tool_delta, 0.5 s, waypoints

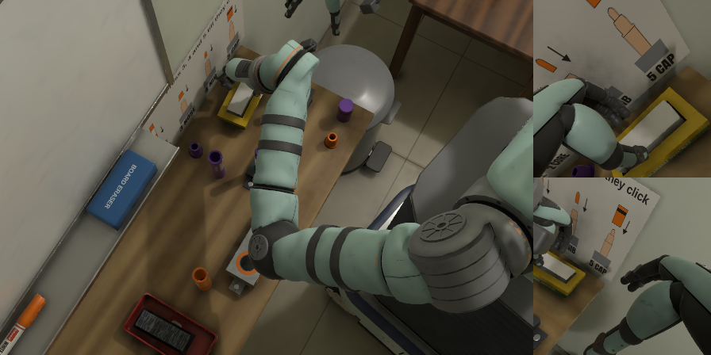R 84 1100 650, -14 94 -31, -91 0 42, 79, tips 12 -6 104, 17 85 105, 3 85 105. L -42 1170 553, 0 100 0, 91 0 -42, 37, tips 13 -14 104, 18 -64 106, 3 -64 105. Base. Camera 1234, 0 95 31, 100 0 0

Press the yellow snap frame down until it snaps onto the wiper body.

R500500500500500500501t500499500i500500500m500501500 L502500515500499500501t500501500i500500500m500500500 B500500500
